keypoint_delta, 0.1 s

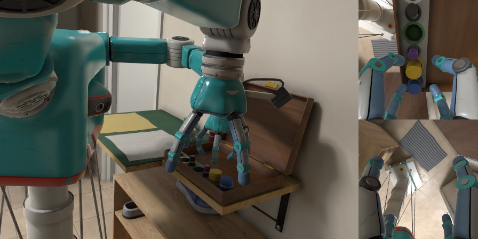R 65 188 438, -1 100 -1, -84 -1 -54, 126, tips 0 -73 123, 72 0 123, 0 72 123, -72 0 123. L 129 328 788, -1 100 3, 21 -3 98, 60, tips 0 37 123, 36 0 123, 0 -37 123, -37 0 124. Base. Camera 427, 2 29 96, 100 -8 0

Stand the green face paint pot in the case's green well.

R500500500 L493495547500499501502502509i500500500m500500500r500500500 B500500500
